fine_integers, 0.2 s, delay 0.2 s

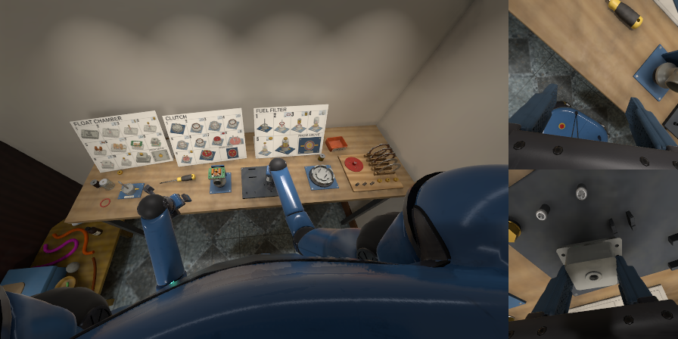R 552 -228 42, 33 -13 -94, 37 93 0, 58. L 418 250 174, 37 4 -93, 40 -91 13, 94. Base. Camera 98 -14 864, 53 -11 -84, -21 -98 0
55214,-22826,4222,5274,27365,-953,5757,41777,24982,17413,29657,6669,5837,9400,0,0,0

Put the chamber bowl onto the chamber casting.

55345,-21829,6490,5030,27406,-906,4755,41791,24982,17406,29657,6669,5838,9400,-2,-3,-5
